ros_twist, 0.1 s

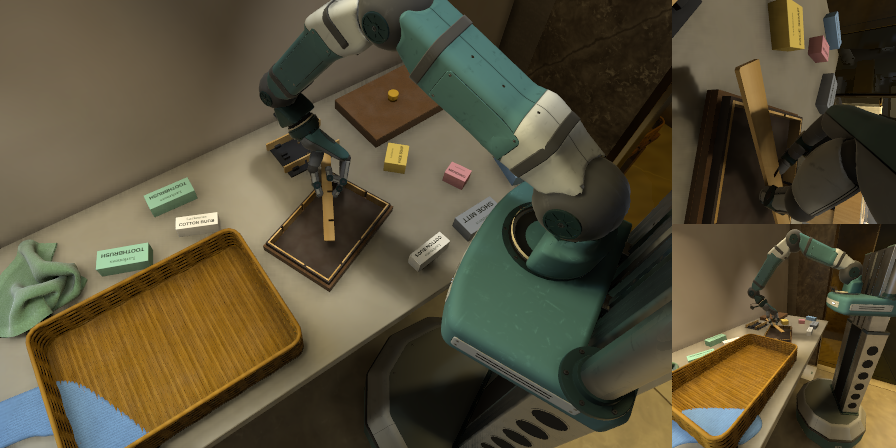R 476 -23 884, -26 54 -80, -78 -60 -15, 8, tips 15 30 124, 15 62 125, 7 44 68. Base. Camera 125 486 1704, 30 -46 -84, -84 -55 0

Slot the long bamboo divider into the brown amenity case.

twist: {linear: {x: -0.007, y: 0.125, z: -0.006}, angular: {x: -0.06, y: 0.32, z: 0.24}}
gripper: {position: 0.000}
thumb: {thumb_x: 0.000, thumb_y: 0.000, thumb_z: 0.000}
index: {index_x: 0.000, index_y: 0.000, index_z: 0.000}
middle: {middle_x: 0.000, middle_y: 0.000, middle_z: 0.000}
cmd_vel: {linear: {x: 0.000, y: 0.000}, angular: {z: 0.00}}
